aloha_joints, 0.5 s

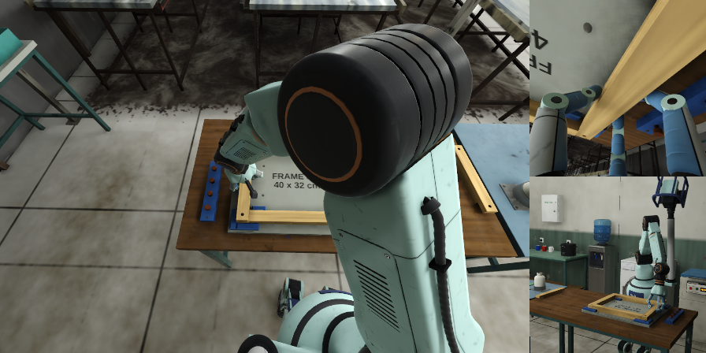R joints -49 33 110 -38 23 -19, 357 373 40, 26 7 -96, -19 98 2, 42, tips 0 -32 146, 23 14 146, -24 15 146. Torso joints 286. Base. Camera 35 224 669, 47 11 -87, 22 -98 0
[-0.852, 0.577, 1.925, -0.666, 0.403, -0.327, 0.30, 0.000, -0.032, 0.146, 0.023, 0.014, 0.146, -0.024, 0.015, 0.146, 0.286, 0.000, 0.000, 0.000]

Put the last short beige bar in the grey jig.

[-0.848, 0.583, 1.925, -0.668, 0.399, -0.326, 0.35, 0.000, -0.037, 0.145, 0.027, 0.017, 0.146, -0.028, 0.017, 0.146, 0.286, 0.000, 0.000, 0.000]
